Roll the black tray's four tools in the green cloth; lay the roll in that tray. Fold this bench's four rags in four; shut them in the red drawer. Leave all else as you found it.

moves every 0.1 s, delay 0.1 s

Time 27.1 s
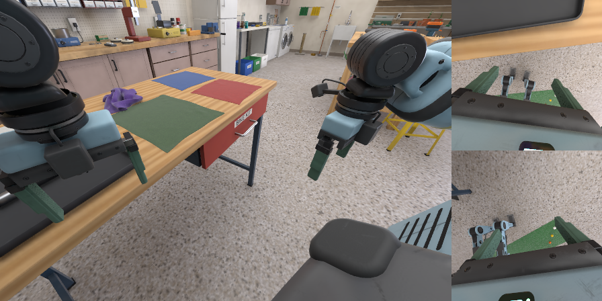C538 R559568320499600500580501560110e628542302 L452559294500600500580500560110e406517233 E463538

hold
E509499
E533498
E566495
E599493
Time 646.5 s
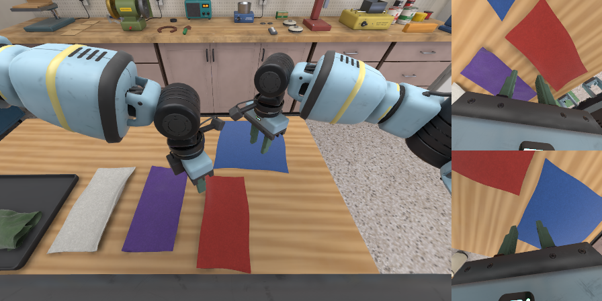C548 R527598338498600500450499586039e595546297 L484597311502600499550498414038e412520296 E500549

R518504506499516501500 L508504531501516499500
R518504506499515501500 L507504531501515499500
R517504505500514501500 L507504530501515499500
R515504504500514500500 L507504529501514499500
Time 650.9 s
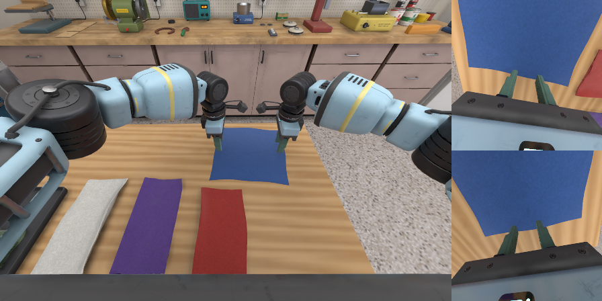C548 R547613353500600500507500600039e598553295 L495613357508600499492500400038e438543303 E500549

R501503500 L501503501
R501507501499501499500 L501507502
R502511501 L502511502501501501500
R502512501500501500500 L502512503
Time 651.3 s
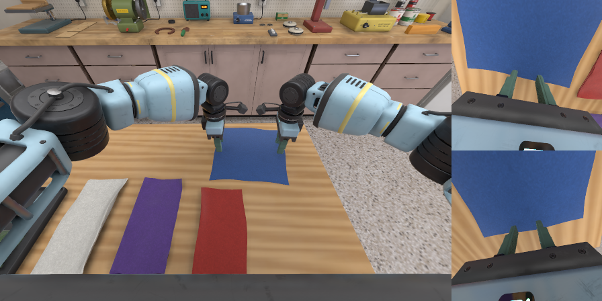C548 R547616353500600499508500600039e598554295 L496616357507600499492500400038e440545303 E500549

R503513501 L503513503500501501500e511505499
R503512501500502500500 L503513503500501501500
R502511501 L502510503501501501500
R501508501 L501508502
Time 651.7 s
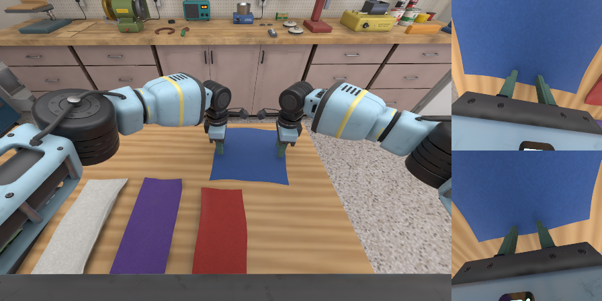C548 R548621354500600500510500599039e597557295 L497621359506600500490500400038e444548303 E500549

hold
R500501500
L500500500
hold
hold
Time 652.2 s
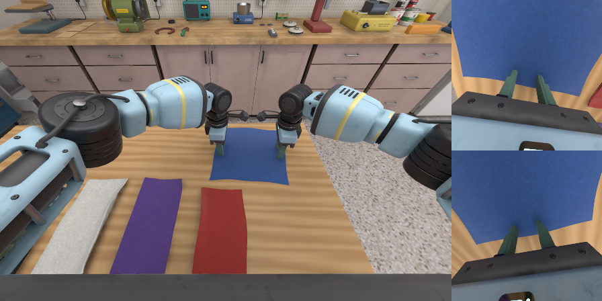C548 R548622354500600500510500599039e597557295 L497622359506600500490501400038e444549303 E500549

R500501500 L500502500
R500503500 L500503500
R500504500 L500503500
R500504500 L500503500
R500504500 L501504500
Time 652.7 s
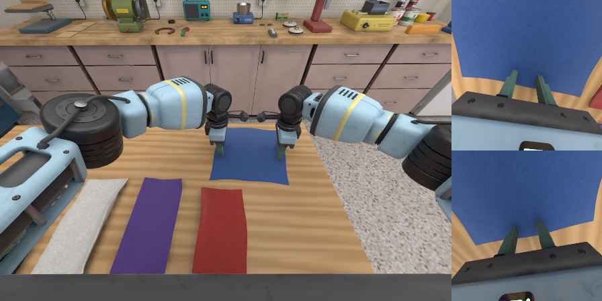C548 R548623354500600500510500599039e597558295 L497623359506600500490501400038e444549303 E500549

R500504500500500500495 L501503500500500501493
R500504500
hold
L500504501
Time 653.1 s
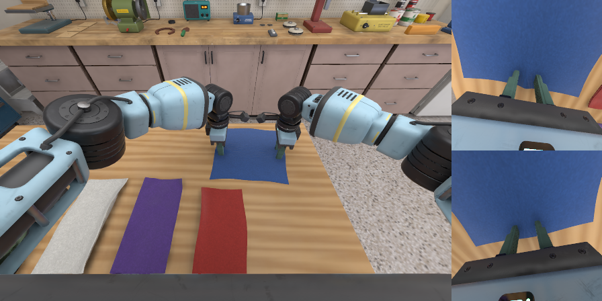C548 R548624354500600500510500599034e597558295 L497623359505600500490500400032e445549303 E500549

R501504500499500500492 L500503501500501499495
hold
L500503501500500500500
hold
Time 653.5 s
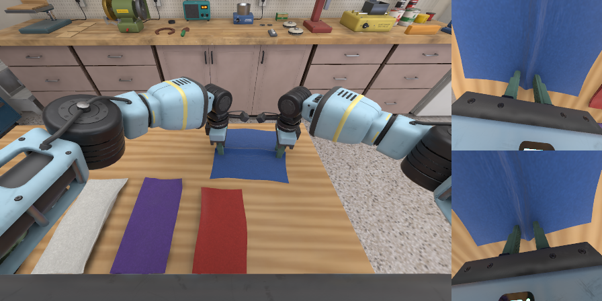C548 R548624354500600500510500599026e597558295 L497623359506600500490500401027e445549303 E500549

R501504499500500500496 L500503501500500500494
hold
R500503500499500500494 L500503500500500500495
R500504500
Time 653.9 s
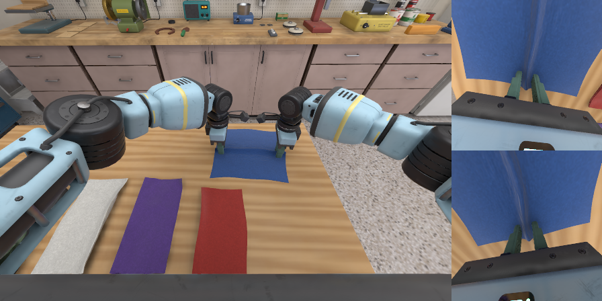C548 R548624354500600500510500599017e597558295 L497623359505600500490500401017e445549303 E500549

R500504500500500500494 L500503501500500500495
hold
R501503500499500500494 L500503500500500500494
R501504500499500500494 L500503500500500500494
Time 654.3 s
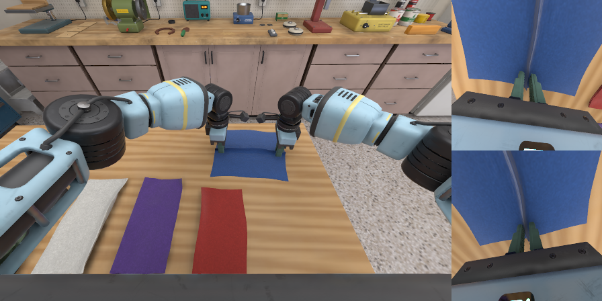C548 R548624354500600500510500599005e597558295 L497623359505600500490500400005e445549303 E500549

hold
L500504501
hold
hold
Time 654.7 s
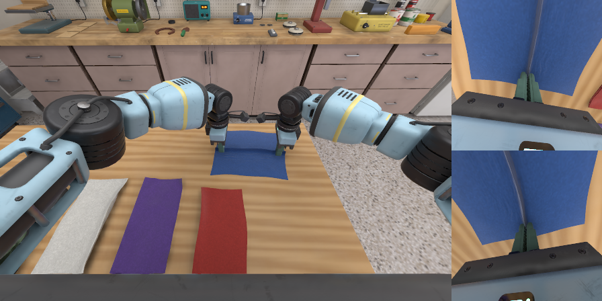C548 R548624354500600500510500599003e597559295 L497623359505600500490500400003e445550303 E500549

L500503500
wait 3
L500504501
hold
hold
L500503500
hold
hold
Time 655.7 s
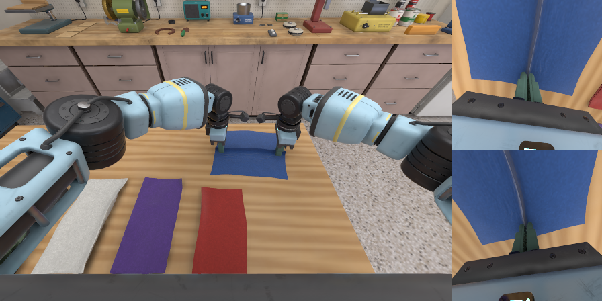C548 R548624354500600500510500599003e597558295 L497623359505600500490500400003e445549303 E500549

L500504501
hold
hold
L500503500
hold
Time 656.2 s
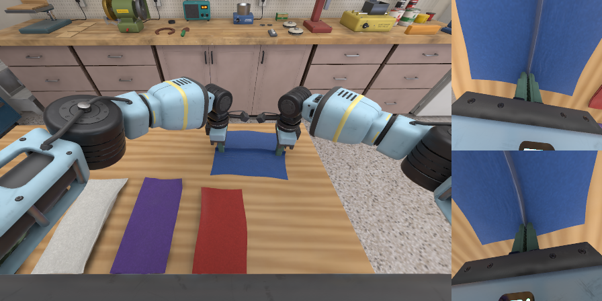C548 R548624354500600500510500599003e597559295 L497623359505600500490500400003e445550303 E500549

hold
L500504501
hold
hold
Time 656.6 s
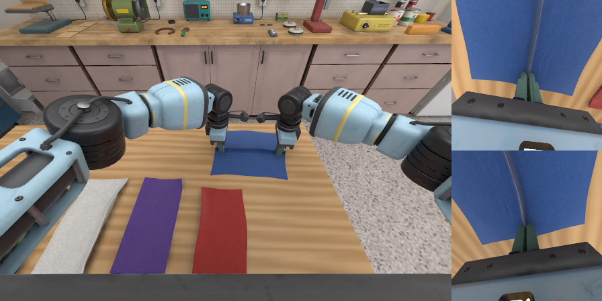C548 R548624354500600500510500599003e597559295 L497623359505600500490500400003e445550303 E500549

L500503500
hold
L500504501
hold
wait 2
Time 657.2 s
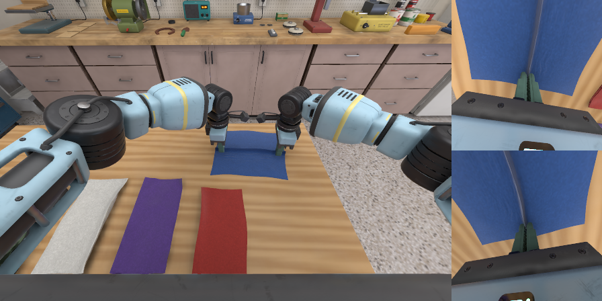C548 R548624354500600500510500599003e597558295 L497623359505600500490500400003e445550303 E500549

R501505500 L500503500
hold
L500504501
R501504500
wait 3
L500503500
hold
hold
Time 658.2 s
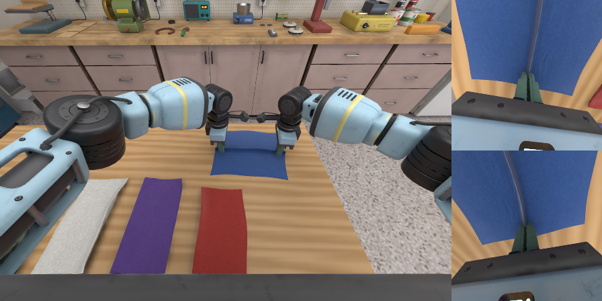C548 R548624354500600500510500599003e597558295 L497623359505600500490500400003e445550303 E500549

hold
L500504501
hold
hold
R501505500
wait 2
L500503500
R501504500
L500504501
hold
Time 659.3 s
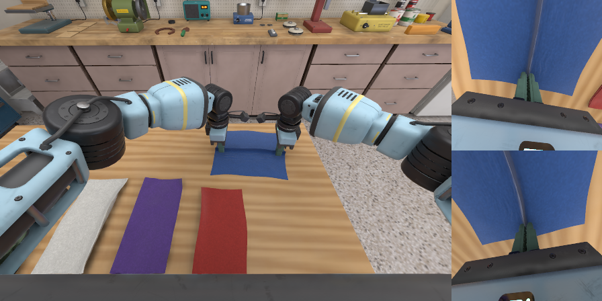C548 R548624354500600500510500599003e597559295 L497623359505600500490500400003e445550303 E500549

hold
hold
L500503500
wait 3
Le498506500
Le497511499
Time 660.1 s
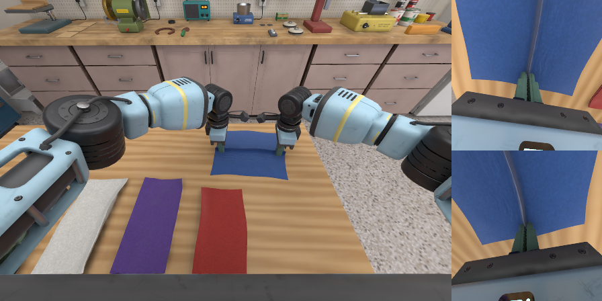C548 R548624354500600500510500599003e597558295 L497623359505600500490500400003e445550303 E500549

Le497513499
L500503501e498513499
L500502501e498513499
R500498500 L500497501e497506499
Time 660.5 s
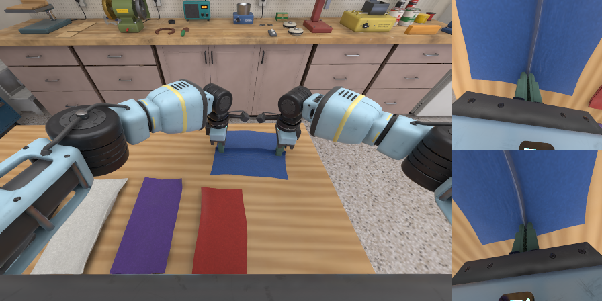C548 R548623354500600500510500599003e597558295 L497623359505600500490500400003e444555303 E500549

R500490500 L500489500500500499500e495497500
R500479499 L500480500e493490501
R500471499 L501474499500501499500e494486501
R500468498 L501470497499500498500
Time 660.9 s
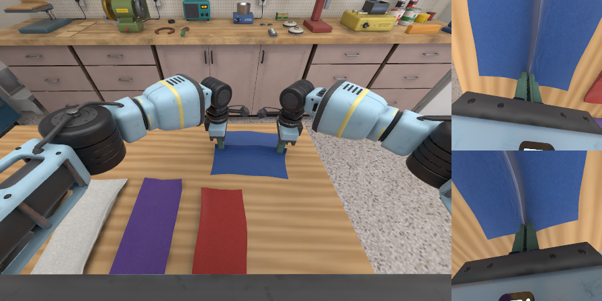C548 R548616353500600500510500599003e598555295 L497615359506600500490500401003e442552303 E500549

R501464498 L501465497500499498500
R504463496500498500500 L502463494500498498500
R506460496500496500500 L505460490500497498500
R505464496500496500500 L505465488499496499500
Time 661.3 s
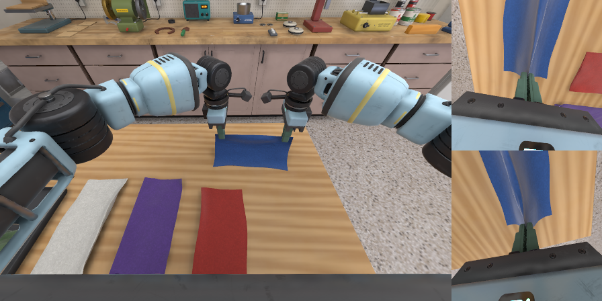C548 R550599352500600500507500600003e601548294 L498599356509600500493501400003e437544303 E500549

R504474497499495500500 L505474487499495499500e494484500
R502485499499493500500 L505484485499493500500
R500491501500492500500 L506491484500491500500
R499495502499490501500 L508496481499490500500
